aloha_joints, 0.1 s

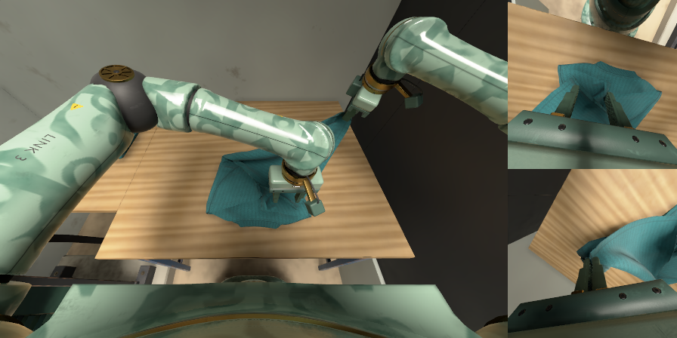R joints 90 51 -74 99 107 -106 20, 565 -280 245, 30 0 -95, -82 50 -26, 4. L joints 98 -4 -102 98 117 -95 131, 345 -89 145, 0 1 -100, -1 100 1, 49. Torso joints 321. Base. Head 0 55. Camera 145 0 566, 57 0 -82, 0 -100 0
[1.703, -0.075, -1.779, 1.711, 2.039, -1.649, 2.290, 0.45, 1.562, 0.887, -1.299, 1.720, 1.870, -1.857, 0.346, 0.03, 0.321, 0.000, 0.000, 0.000, 0.001, 0.958]

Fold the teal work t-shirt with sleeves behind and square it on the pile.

[1.639, -0.153, -1.786, 1.600, 1.992, -1.647, 2.267, 0.45, 1.520, 0.854, -1.257, 1.610, 1.769, -1.784, 0.140, 0.00, 0.320, 0.000, 0.000, 0.000, 0.001, 0.958]
